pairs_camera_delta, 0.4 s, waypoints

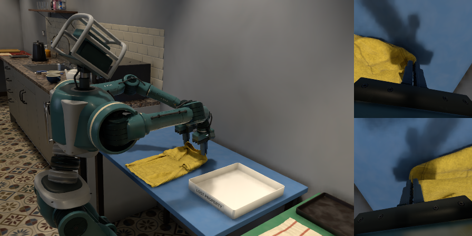R 138 175 1587, 7 91 41, -78 30 -55, 4. L 52 132 1698, 6 91 41, 80 -29 52, 4. Base. Camera 1507, 5 -95 -31

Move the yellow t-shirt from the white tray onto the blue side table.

R: position x=+19 y=+15 z=+21 rotation rx=+1.5 ry=+0.8 rz=-2.1 grip=-4 | L: position x=+14 y=+15 z=+21 rotation rx=+1.5 ry=+0.7 rz=-1.9 grip=-4 | base forward=+0 left=+0 turn_left=+0.0
